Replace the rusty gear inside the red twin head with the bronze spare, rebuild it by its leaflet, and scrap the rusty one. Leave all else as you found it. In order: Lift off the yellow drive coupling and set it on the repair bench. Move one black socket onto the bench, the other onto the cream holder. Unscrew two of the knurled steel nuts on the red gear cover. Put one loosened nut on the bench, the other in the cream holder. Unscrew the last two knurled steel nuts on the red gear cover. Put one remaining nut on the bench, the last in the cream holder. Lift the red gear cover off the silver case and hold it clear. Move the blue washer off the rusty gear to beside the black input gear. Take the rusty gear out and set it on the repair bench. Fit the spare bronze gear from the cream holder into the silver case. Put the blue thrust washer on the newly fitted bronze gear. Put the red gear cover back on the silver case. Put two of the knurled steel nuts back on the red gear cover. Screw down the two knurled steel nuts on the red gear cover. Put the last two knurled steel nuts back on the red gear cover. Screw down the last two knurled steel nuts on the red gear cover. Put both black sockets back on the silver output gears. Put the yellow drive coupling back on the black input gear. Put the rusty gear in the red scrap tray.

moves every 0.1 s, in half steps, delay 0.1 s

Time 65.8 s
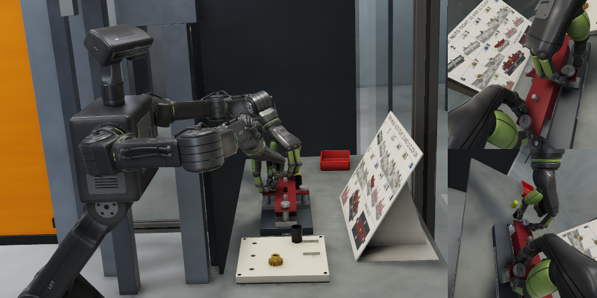C516 R525656672500600500572500569026t516526624i524567626m507567625r490542560l478540554e486598581 L541654701500600500435500576026t514474624i524433625m506433626r490459559l478459553e493621786

R497498501500590500500m500501500r500498504l501499504 L500500500500590500500
R498498499500596500500 L498500499500596500500r500501505l501500502
R498500499499598502500r500500502l500500502e537490582 L498498499500598500500r500500502
R496500499499600502500r500500502l500500501 L498498499500600500500r500500502
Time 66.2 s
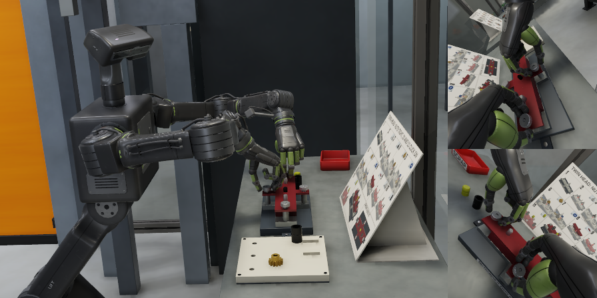C516 R525656672500600501600500507027t515526624i524568626m507568625r490539564l479539558e491596591 L542654701500600500498500600027t514474624i524433626m506432626r490460565l479461557e496623782

R496498499499600502500t500502500i500497500m500497500r500501502l500500501e531498592 L498496499500600500500t501497500i500503500m500503500l500500502
R496498499499588502500t500505500i500494500m500495500e521494581 L498496496500588500500t501495500i500505500m500506500
R494498498499572502500m500495500 L498496496500570500500t500495500i500506500
R494498498499546502500t500504500i500494500m500495500e507498540 L497498498502544501500t500495500i500501500m500506500
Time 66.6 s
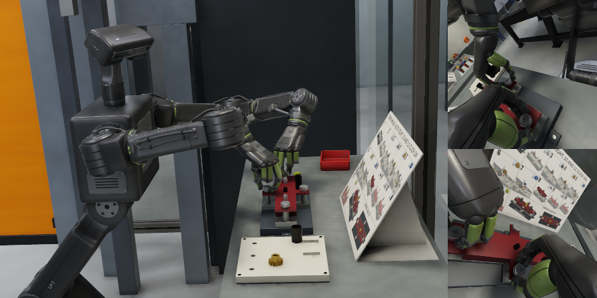C516 R525656672500600501582500442021t515529624i524564626m507565625r490540566l479539559e498595609 L542654701500600499562501578020t515471624i524435626m506436626r490460566l479461559e504622767

R496500499499518502500t500504499i499497499m499498499 L498498499503518499500t500498499i500503499m500502499
R496498499497488501500t501511496i498493497m499494497r500500497l500500498 L497498501501488498500t501490497i499506498m500504498r500500498l500500499
R496498499500458500500t502519494i498491497m499492496l501500497 L497498501501458498500t501486495i498509497m500506496r500500497l500500497
R497498498500432500500t502518494i498490496m500491496r500500497 L497498501501432498500l501500497e473504559
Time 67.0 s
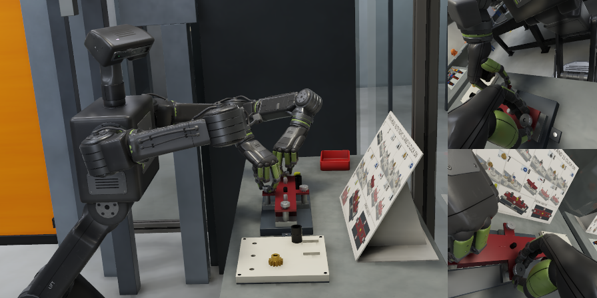C516 R525656672500600500578500438017t515531624i524563625m506563625r490540565l478539558e498594614 L542654701500600500566500575017t515469624i524436626m506437626r490460565l479461558e506622763

R497498498500412500500i498489497r500500497l501501497 L496498499501412498500t502486496i498509498m500508497r500500497
R498498499501402498500t500512497i499491498m500494498r500500497e472500412 L496498499500402500500t502484495i499510497m499509497r500500497l501499498
R498496499501402498500t500514496i499490497m500493498r500500497l500500498 L498498499498400499500t503482494l500500498
R498496499501402498500t500512496i499491497m500494498r500500497l500500498 L498498499498400499500r500500497l500500498
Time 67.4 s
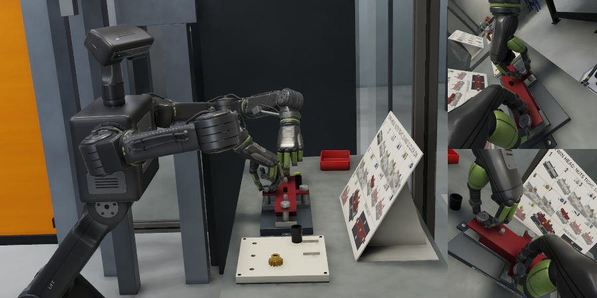C516 R525656672500600500600500500017t516531624i524563626m506563625r490540561l479540555e494593599 L542654701500600501506499600016t514469624i524438625m506438625r490460561l479460555e499623777

R498498499500404500500t501515495i498491497m500493497l500500498 L496496499498404499500l500500498
R498498499502410501500t501517494i498490496m500492496r500501497l500501498e470512444 L497496498499412497500r500500497l500499498
R498498499503418499500t501518494m500491496l500501498 L497496498498418499500e495502504
R498496499501424498500 L497496498498422499500
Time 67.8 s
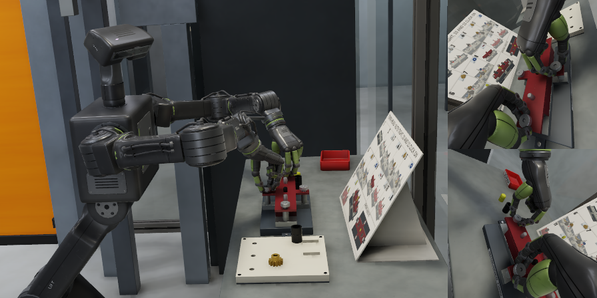C516 R525656672499600499577501564016t515531624i524562625m506562625r490541558l478541552e487596584 L542654701500600501440500580016t514469624i524438625m505438625r491460558l479460553e492621786

R498496499501426498500i498490497r500501499l500501499 L498496499500424500500i498509497r499499499l500499499
R498496499501426498500m499492497e506546499 L498496499500426500500
R500496500501430498500e513570509 L497496498501430498500
R500498500500434500500r499502499 L497496498501434498500r500499499
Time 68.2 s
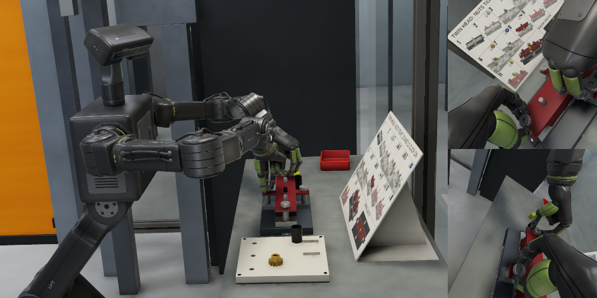C516 R525656672500600500531500595016t515531624i524562625m506562625r490542556l478542551e486602580 L541654701500600500407500536016t515469624i524437625m505438625r490459557l478459552e495622783

R498498499500446500500 L498496499500448500500e526492464
R497496501500472500500 L498494499500472500500
R497494501 Lr500498499l500500499
R498494499t501513496i499492498m500494498 L498494499
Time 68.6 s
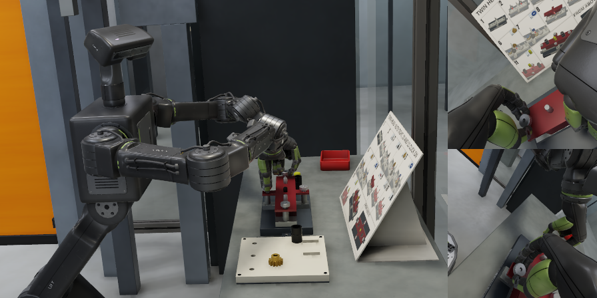C516 R525655672499600500501500600016t515531624i524562625m506562625r490543556l478542551e489610584 L541653701501600500400501505016t515469624i524437625m505438625r490458556l478458551e499621777

Rt501512497m500495498
R498498499
hold
R498492499500502500500 L498494499
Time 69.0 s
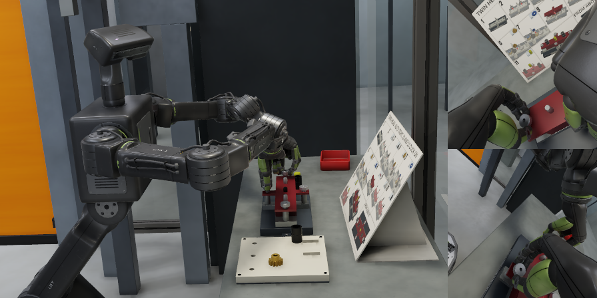C516 R525655672499600500501500600017t515530624i524562626m506562625r490543556l478542551e489610584 L541653701500600500400500506016t515469624i524437625m505438625r490457556l478458551e499621777

R498474499500508500500 L497486501500502500500
R496460495501516498500 L497474501500506500500
R495452485501524498500 L497466501500508500500
R494456465500530500500 L496462507502510501500
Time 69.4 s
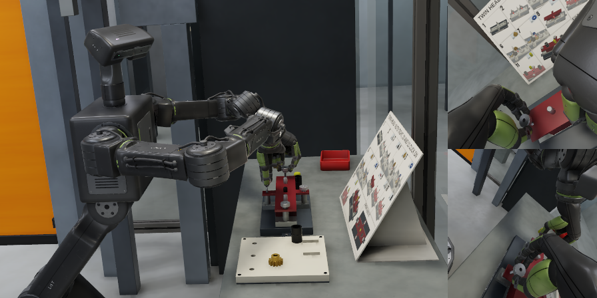C516 R525649671500600500510500600017t515530624i524562626m506562625r490543556l478542551e488607583 L541650701500600500400500509016t515469624i524437625m505438625r490457556l478458551e499620777

R493474438500534500500 L490462520500512500500
R492492418500534500500t501514496e445486438 L485470533500514500500
R491498408500536500500i498492497 L479484546500514500500
R491498408500536500500t500513496 L476494556500514500500
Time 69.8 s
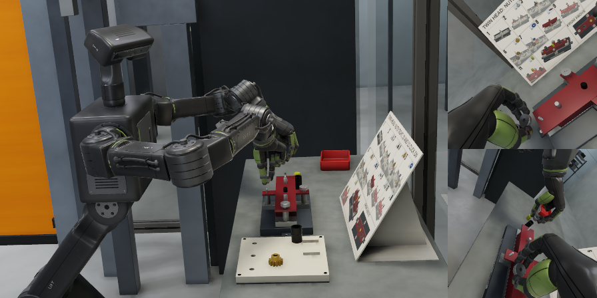C516 R524645657500600500535500594017t515531624i524562626m506562625r490543556l478542551e479603572 L539643707500600500402500518016t515469624i524437625m505438625r490457556l478458551e497616782

R491498411500536500500t501515495m500494498 L474498557502512501500
R493498409499536502500t501517494i498491497m500493497 L477504557501512503500
R493498409499536502500t501515496m500494498 L477512554499514502500
R493498409498536499500t501514496i499492498 L479526546500516500500
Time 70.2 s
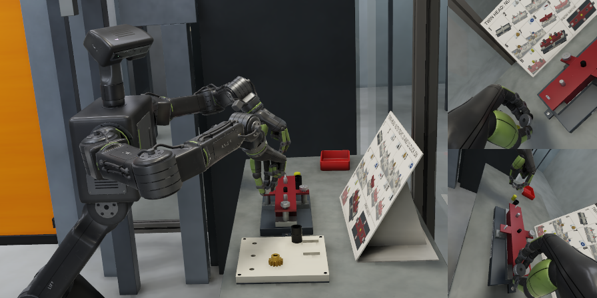C516 R522645637500600501559499581016t515531624i523562625m506562625r490543556l478542551e463603559 L534644719500600500404500528016t515469624i524437625m505438625r490457556l478458551e486617794

R491498408498536499500t501512497m500495498e428502465 L484540535500514500500
R491498408499536502500e432500472 L489552521500510500500
R493498409499536502500e436504477 L493558510500508500500e476510515
R493504412500536500500e440510482 L497560505499508502500
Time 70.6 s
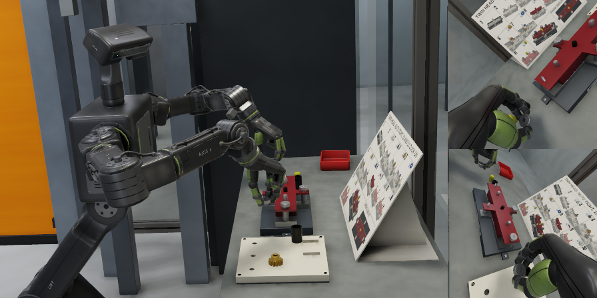C516 R521645616500600500579500561017t514530624i524562626m506562625r490543556l478542551e448604552 L531654726500600500407500537016t515469624i524437625m505438625r490457556l478458551e475618802

R494516422498536499500t502515495i498492497m500494497 L499550502500508500500
R494540436498534499500t501513496m500495498 L497548501500506500500
R495570463500530500500 L497540501500504500500
R497584486500524500500 L497532501
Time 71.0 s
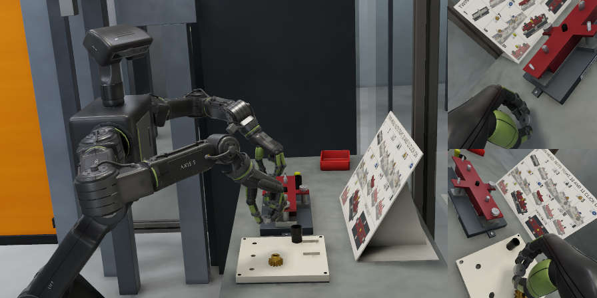C516 R520652600501600500593499538017t515530624i523562625m506562625r490543556l478542551e435607548 L531665726499600500409499541016t515469624i524437625m505438625r490457556l478458551e472621803

R499574497500518500500t502515496m500494498 L499522502500502500500
R499554502500512500500t502517494i499491497m500493497 L497516501
R497536501498506499500t502516495 L497512501
R497520501t502514496i499492498m500494498 L497508501
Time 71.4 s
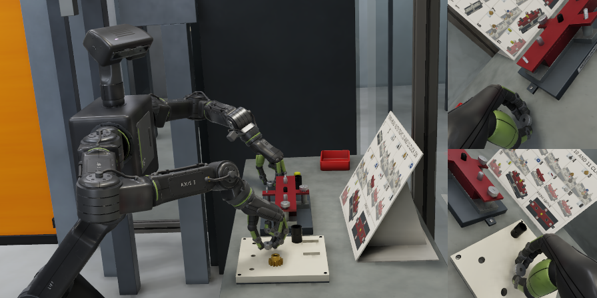C516 R520667599500600500597500526016t515531624i524562625m506562625r490543556l478542551e435611548 L532671726499600500410499543016t515469624i524437625m505438625r490457556l478458551e471623803

Rt501512496m500495498
R497500501t501508498i499495499m500497499 Lt501489497i499506498m501505498
Rt500501500i500499500m500499500 Lt500498500i500501500m500501500
Rt500499500i500502500m500502500 Lt500502500i500498500m500498500
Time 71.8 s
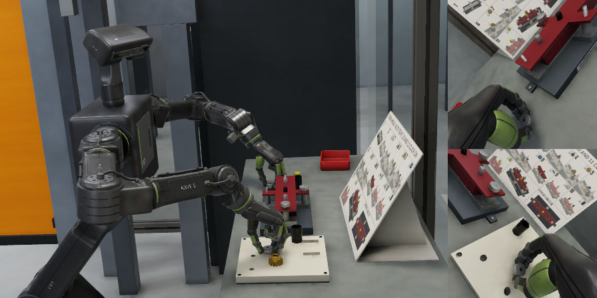C516 R520669599501600500597499526017t515530624i524563626m506563625r490543556l478542551e435611548 L531672726499600500410499543016t515469624i524437625m506438625r490457556l478458551e471623803

Rt500497500i500504500m500504500 Lt500503500i500496500m499496500
Rt500494500i500508500m500507500r500499501l500499501 Lt500507500i500493500m500492500r500501501l500501501
Rt500493500m500507500r500499502l500500503 Lt500507500i500494500m500493500r500501502l501503503
Rt500496500m500504500r500498506l500499504 Lt500504500m501495500r500502506l500501504
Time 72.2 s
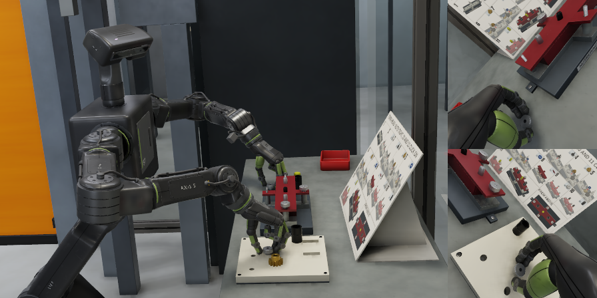C516 R520669599500600500597500526031t515524624i524570626m506570625r490542557l478541552e435611548 L532671726499600500409499543030t515476624i524430625m505431626r490458557l478460552e471623803

Rr500499504l501498506 Lr500501504l501501503
Rr500499507 L497500501r500501507l501500505
Rl501500502 Lr500501505
Rr500499503l500500502 Lr500501503l500500503
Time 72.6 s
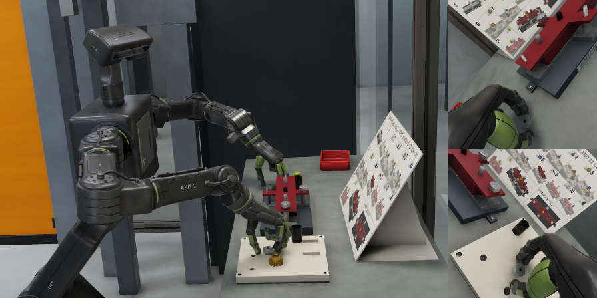C516 R520669599500600500597500526033t515523624i524571626m506571625r490541563l478539558e435611548 L532672726499600500410499543033t515477624i524429625m506429625r490459563l479461557e471623803

Rr500500502 Lr500500502l500500502
hold
R499494502l501499501 L497490501500502500500
R499480502500498500500 L497472501500504500500
R497464501500494500500 L500450500499506497500
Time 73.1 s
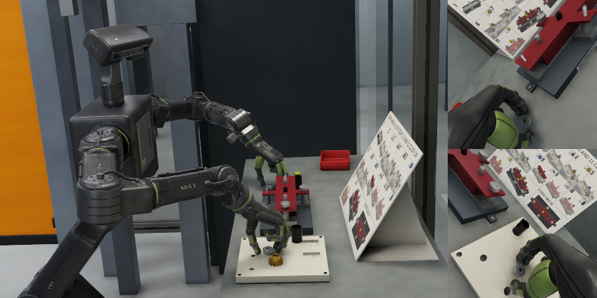C516 R520668600500600500597500526033t515523624i524571626m506571625r490541566l478539559e435611548 L531671726499600500410499543033t515477624i524429625m506429625r490459566l479461559e471623804

R497448501500490500500 L499428502499510497500
R499436502500488500500 L498414499500512500500
R499428504500486500500 L504406491500514500500
R503428517500484500500 L511414472500516500500
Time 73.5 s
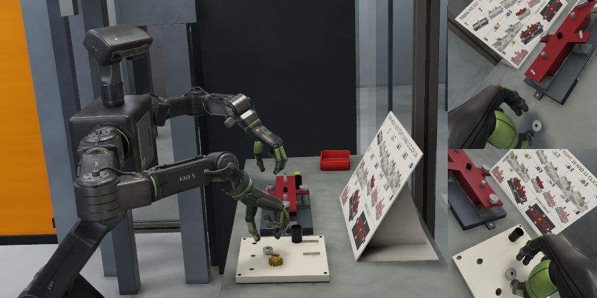C516 R520658600500600500595500532033t515523624i524571626m506571625r490540566l479539560e434609548 L531657726500600500413500549033t515477624i524429625m506429625r490459566l479461559e472619804

R514442538500482500500e537476510 L521442442500518500500
R524464559500482500500e558480514 L529472419500518500500
R528482571500484500500e566486519 L533490409500516500500
R527496575502486501500e567490522 L534498405500514500500
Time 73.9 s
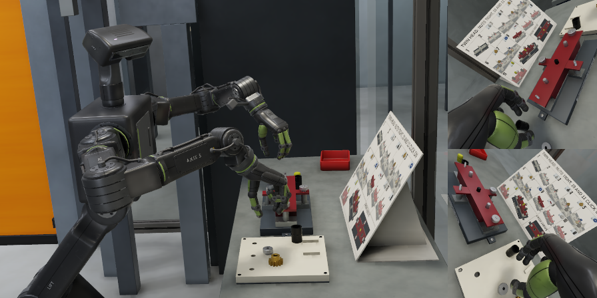C516 R524646609501600500589500546033t515523624i524571626m506571625r490540566l479539560e446605551 L537643712500600500421500561033t515477624i524429625m506429625r490459566l479461559e488617791

R526498577500486500500e570488529 L531500405500514500500
R525496576500484500500 L531494405499514497500e558496423
R525496576500484500500 L531498405499514497500e550492423
R525496571501486498500 L530496410498514499500e544498419
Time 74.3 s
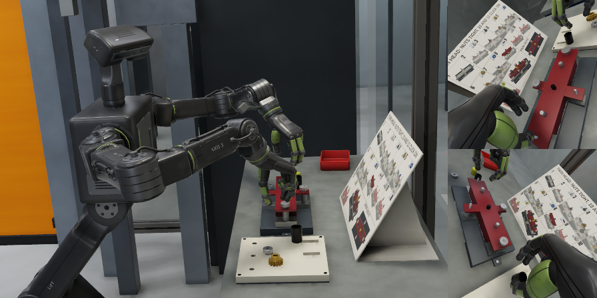C516 R529646624499600500584501555033t515523624i524571626m506571625r490540566l479539560e457602556 L543644693500600501427499569033t515477624i524429625m506429625r490459566l479461559e499617778

R522498562501488498500 L529498416498512499500e536502423
R518498550501490498500 L525498428498510499500
R510500535500494500500 L517498449499508497500
R505496525500496500500 L508496469499506497500
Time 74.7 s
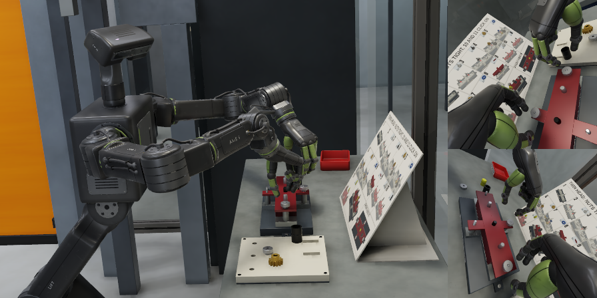C516 R535646637500600500578500562033t515523624i524571626m506571625r490540566l479539560e468601563 L550644674499600500434499575033t515477624i524429625m506429625r490459566l479461559e507616761

L503498488498502499500
hold
hold
hold
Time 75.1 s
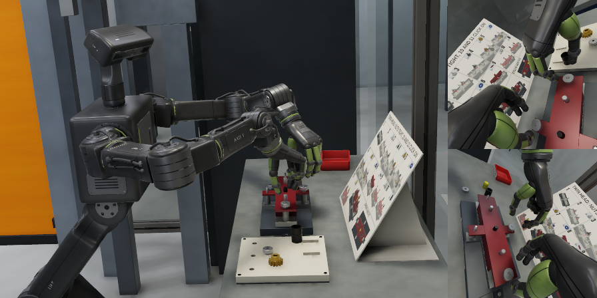C516 R536646640499600500577500564033t515523624i524571626m506571625r490540566l479539560e471601565 L552643670500600500436500577033t515477624i524429625m506429625r490459566l479461559e509616757

hold
R499498502 L498498503
hold
L498498503
hold
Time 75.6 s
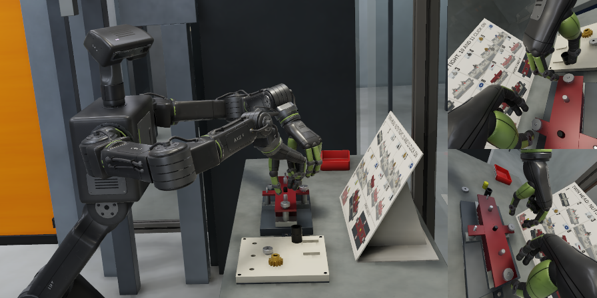C516 R536646640500600500577500564033t515523624i524571626m506571625r490540566l479539560e471601565 L552643670500600500436500577033t515477624i524429625m506429625r490459566l479461559e509616757

hold
R498502503500508500500t500501500i500499499m500499500 L497504501500508500500t500499500i499501500m500501500
R498508503501516498500 L497508501500516500500t501496499i499503499m500503499r500500499
R496514502499522497500 L499514502500524500500t501499500i500501500m500501500r500501500
R497518501498530499500 L499520502500530500500
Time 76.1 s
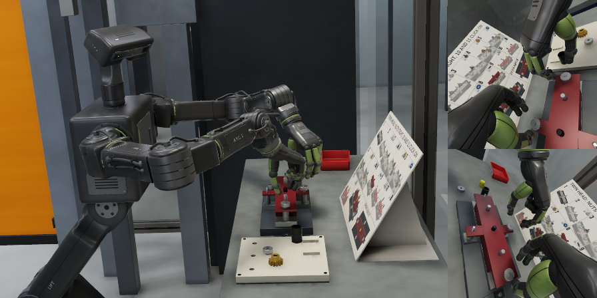C516 R536647640500600501581500559032t515523624i524570625m506570625r490540566l479539560e471601565 L552644670500600500441500581031t515476624i524430625m506430625r490459566l479461559e508617758

R496520502500534500500 L497524501500534500500
R496522502500536500500 L497522501500534500500
R496520502500532500500 L499520502500530500500
R499516502500526500500 L499516502500526500500
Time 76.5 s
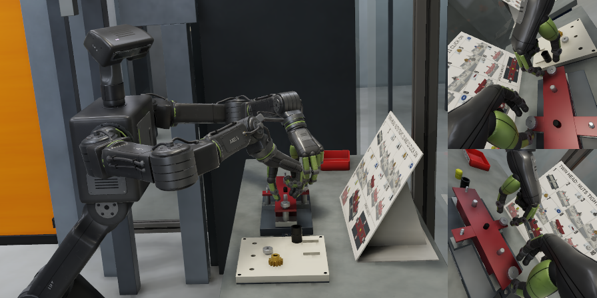C516 R535651640500600500593500537031t515524624i524570625m506570625r490540566l479539560e472602565 L552650670500600500462500593031t515476624i524430625m506430625r490460566l479461559e508621757

R497514501500516500500 L497516501500518500500
R496514502498512499500i500501500 L497514501500514500500m500501500r500499500
R496508502498518499500t501505499i499498500m500497499r500500499l500500499 L499508502500528500500t500495499i499503499m500503499r500499499
R499500502500528500500t500501500i500498500m500499500r500499500 L499500502500550500500t500501500i500501500m500501500r500499500
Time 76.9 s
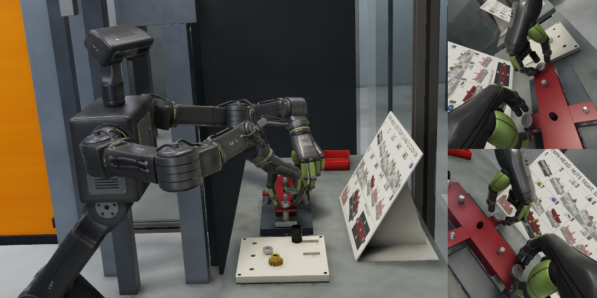C516 R535655640501600500597499523032t515524624i524570625m506570625r490540566l479539560e474603567 L552654670501600500477500597031t515476624i524430625m506430625r490460566l479461559e508623755

R499498502500542500500t501506499i499497500m500497499r500500499e523490523 L499498502502572501500t500494499i499504499m500503499r500500499l500500499
R498498503500550500500t500498500i500501500m500501500r500500501 L498498499502588501500t500502501i500499501m500499501r500501500l500500501
R499498502500546500500i500501500r500501500l500500501 L498496499499582502500m500499500
R497498501500536500500t500497501m500501501 L497496501500562500500r500500501l500500501
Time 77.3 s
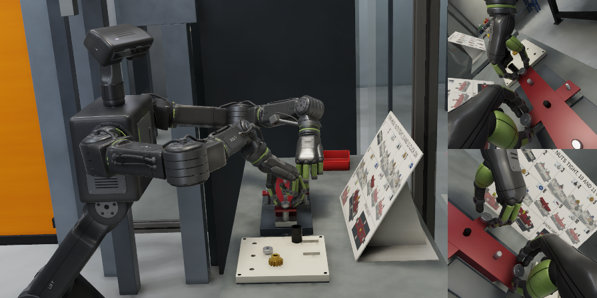C516 R535656640501600500600499494026t515527624i523568625m506568624r490540566l478539559e478602571 L552654670500600501528499596025t515472624i523432625m506433625r490460565l479461559e511622744

R497498501500520500500t500499501 L498496503500536500500
hold
Rr500499500
Rt500506500i500495501m500495500 Lt500494500i500507500m500504501
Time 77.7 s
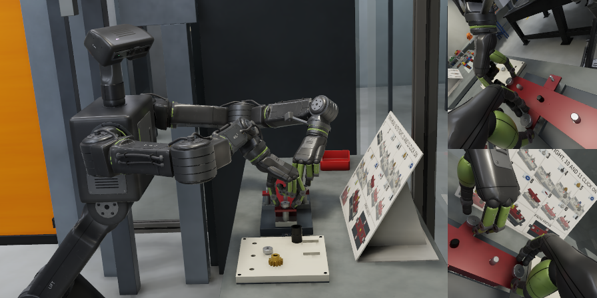C516 R535656640501600500597499477030t515524625i524569625m506569625r490541566l478539560e481602575 L552654670499600500555501583029t515475625i523431626m506431625r490460566l478461560e511619734

Ri500490501
Rt500506500i500495500m500495500 Lt500494500i500507500m500505500
Rt500500499i500494500m500494500 Lt500495500i500502499m500506499
Rt500506498i500496498m500498499l501500499 L499500502t500497499i500505499m500503499
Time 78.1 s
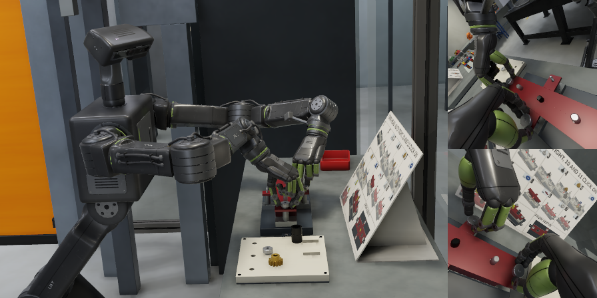C516 R535656640501600500597499477020t515528625i524563626m506564626r490540566l478539560e481602575 L552654670500600500555500584020t515470625i524435627m506435626r490460566l478461560e511619734

Rt501514496i499492497m500496497r500500498l501501498 Lt501489496i499509497m500505497r500500497l500500498
Rt502522493i498491496m500494496r500500497l501500497 Lt501486495i498511497m500506497l501500497
Ri498491497r500500497l501500497 Lr500500497
R499496502m500494498r500500497l501500497 Lr500500497l501499497
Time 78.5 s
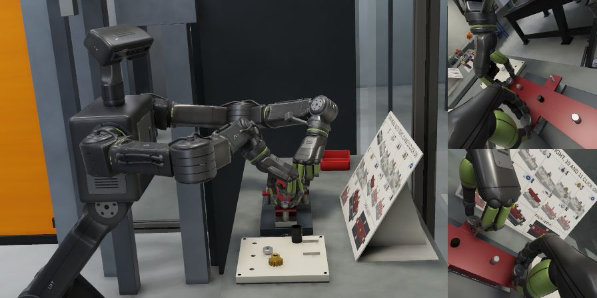C516 R535656640501600500597499477017t516529624i524561625m506561624r490540564l479539558e481602575 L552654670500600500555500584017t516469624i524436626m506437625r490460564l479461558e511619734

Ri498490497r500500497 Lt501488496r500500497
Rt501519494r500500497l500500498 Lr500500497l500500498
Rr500500497l500500498 Lr500500497l500500498
hold
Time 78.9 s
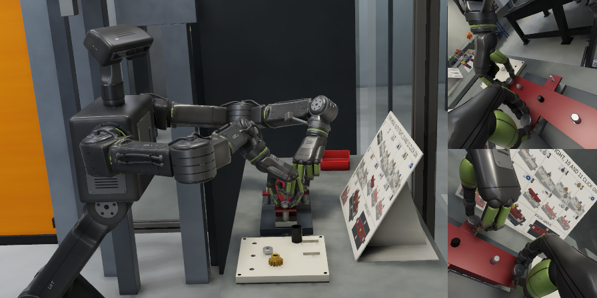C516 R535656640501600500597499477017t516530624i523562625m507561624r490540561l479539555e481602575 L552654670500600500555500584017t515469624i524436626m506437625r491460561l479460555e511619734

R499496502500496500500r500501497l500501498 L498498503499496497500r500499497l500499498
R499496502500474500500 L498498503499472497500
R499496502498446499500 L498498503500446500500e497516560
R499496502498424499500r500501499l500501499 L498498503500426500500t502486496i498511497r499499499l500499498
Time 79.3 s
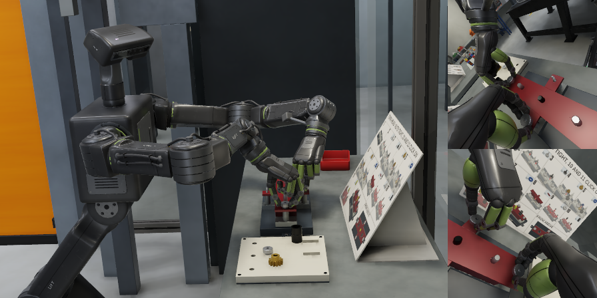C516 R535656640500600500599500485017t516530624i523561625m507561624r490540558l479540552e480603573 L552654670501600500547500588017t515469624i524436626m506437625r491459558l479459553e511620737

R500496500500412500500e458494463 L499498502498412499500t503483494i498512496m499507497
R500496500500412500500 L499498502498410499500t503482494m499508497r499499499
R500496500500418500500r499501499l500501499 L498498503498416499500r500499499e489492553
R502496501501420498500 L499498502498422499500r500498499e491494535
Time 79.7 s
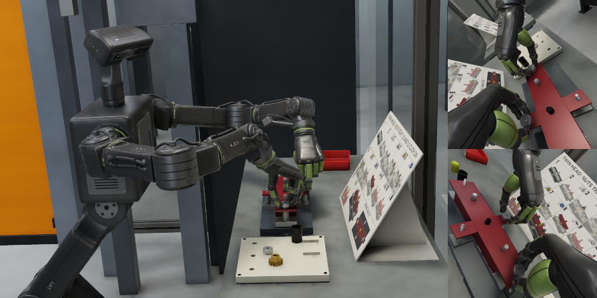C516 R535656640500600499590500545017t516530624i523562626m507561625r490541557l478541552e472602565 L552654670500600501488499599016t515468624i524437626m506437624r490458557l478458551e509623753

R502496501501422498500 L499498502498424499500m500507498
R502496501500424500500e517536511 L499498502498422499500
R502496501500420500500e528556523 L499498502500418500500e501494498
R502498501500408500500e543560540 L499498502500408500500
